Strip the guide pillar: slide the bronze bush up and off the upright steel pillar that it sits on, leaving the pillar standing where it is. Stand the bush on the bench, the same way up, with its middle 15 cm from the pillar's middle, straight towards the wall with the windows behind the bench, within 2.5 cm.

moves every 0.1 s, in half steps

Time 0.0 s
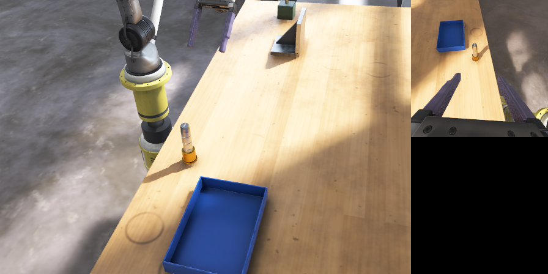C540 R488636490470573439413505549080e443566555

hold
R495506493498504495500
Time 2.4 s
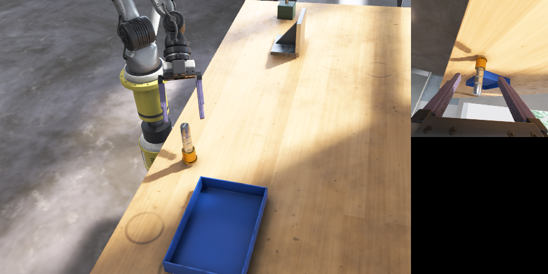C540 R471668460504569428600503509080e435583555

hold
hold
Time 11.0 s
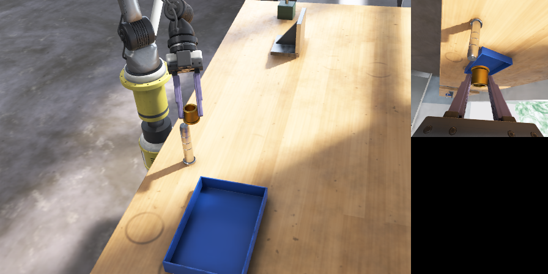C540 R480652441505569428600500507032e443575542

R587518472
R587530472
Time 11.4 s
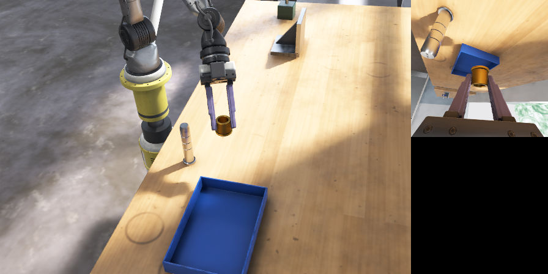C540 R496657436505570428600500507032e455582531

R554574482
R539580488
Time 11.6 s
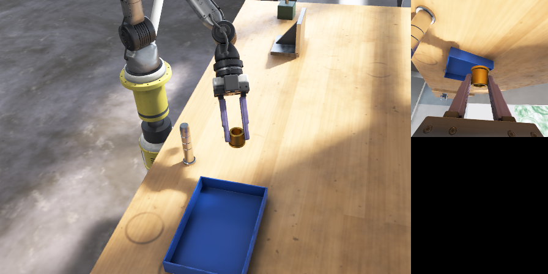C540 R504667433505570428600500507032e460587526

R524576492
R515568496
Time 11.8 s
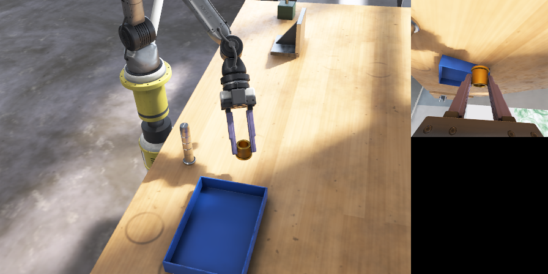C540 R507675432505569428600500507032e464593523

R507556499
R503544499
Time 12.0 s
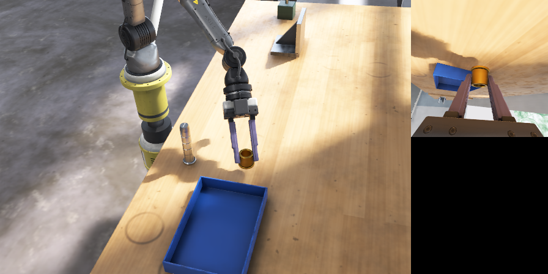C540 R508682431505569428600500507032e465597522

R502532501
R500522500
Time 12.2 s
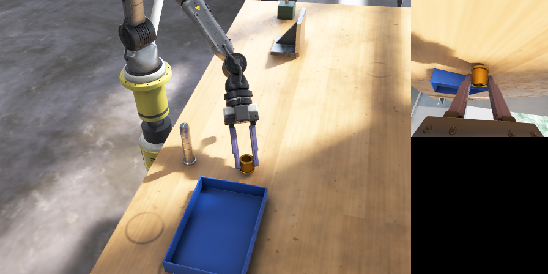C540 R508685431505569428600500507032e466599521

hold
R500502500
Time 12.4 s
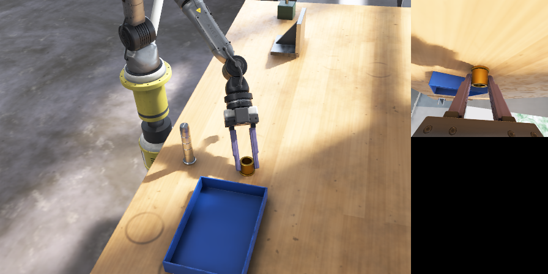C540 R508687431505569428600500507032e466600521

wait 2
R500502500500500500521
hold
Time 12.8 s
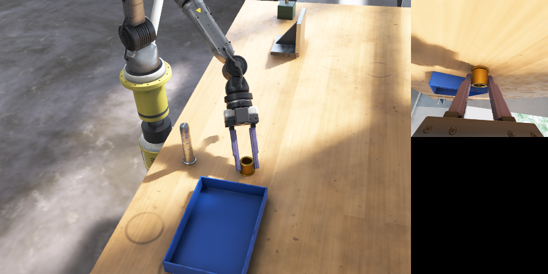C540 R508687431505569428600500507035e466600521

hold
hold
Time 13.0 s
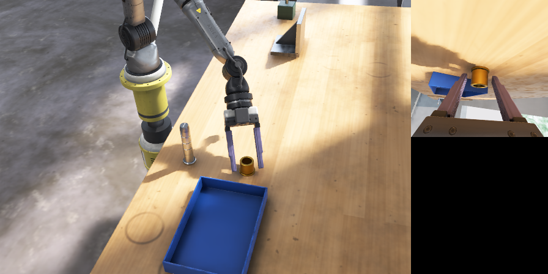C540 R508687431505569428600500507053e466600521

R500494504
R497484514
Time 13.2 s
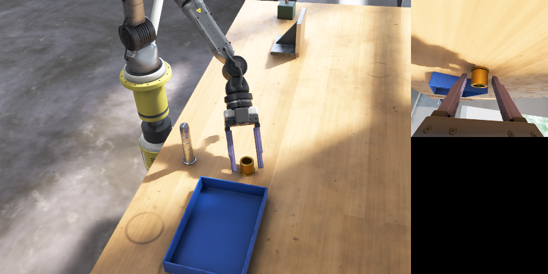C540 R508687432505569428600500507053e466600521

R498466526500500500506
R497446538
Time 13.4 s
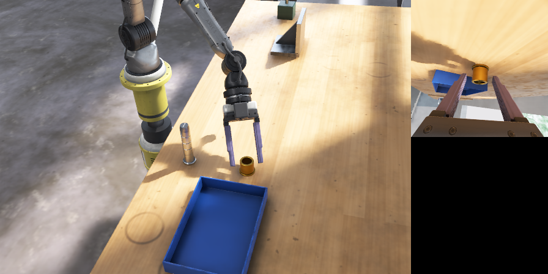C540 R508683435505569428600500507059e465598524

R497428543500500500514
R498418541
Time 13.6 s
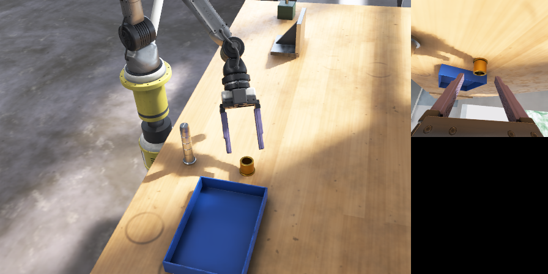C540 R508675439505569428600500507073e462592529

R498418532502500501506
R498426526
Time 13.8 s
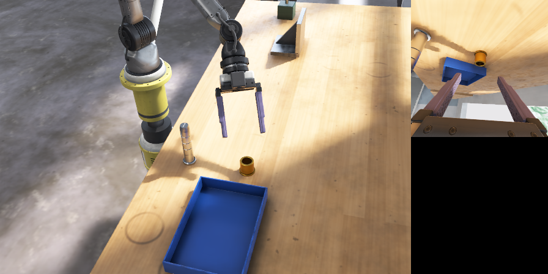C540 R507666443505569428600500507079e459587533

R498442517
R499462511
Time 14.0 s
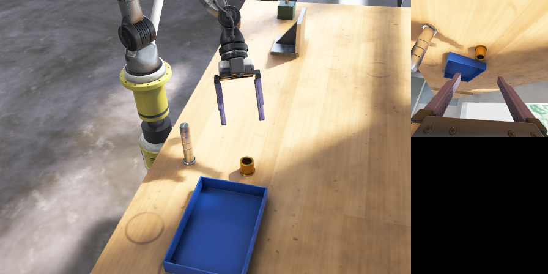C540 R507660445505569428600500507079e457583536

R500478504
R499490502
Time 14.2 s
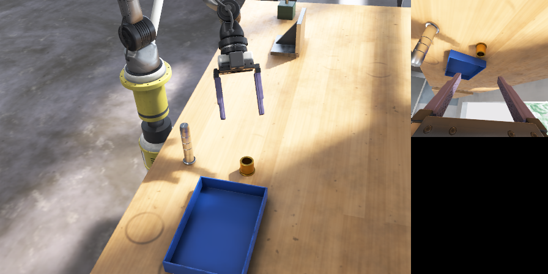C540 R507657446505570428600500507079e456582537

R500498500
hold
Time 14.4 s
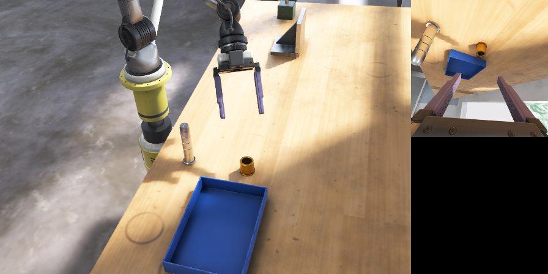C540 R507657446505570428600500507079e456582537

hold
hold
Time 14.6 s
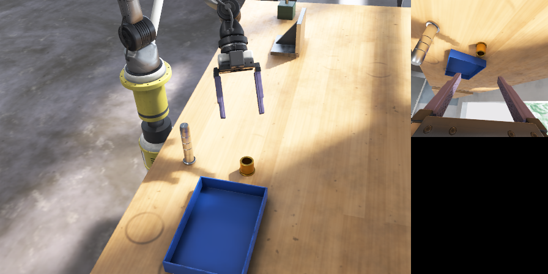C540 R507657446505570428600500507079e456582537

hold
hold
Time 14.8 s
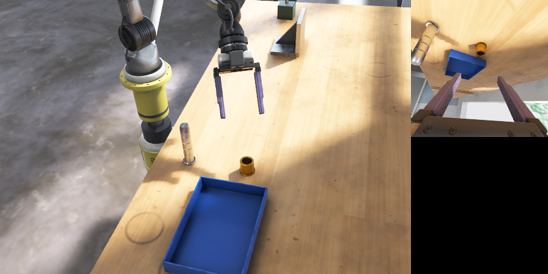C540 R507657446505570428600500507079e456582537

hold
hold
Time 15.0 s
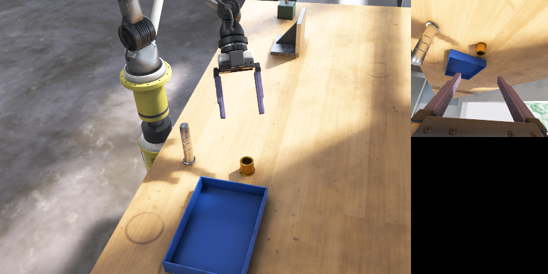C540 R507657446505570428600500507079e456582537

done
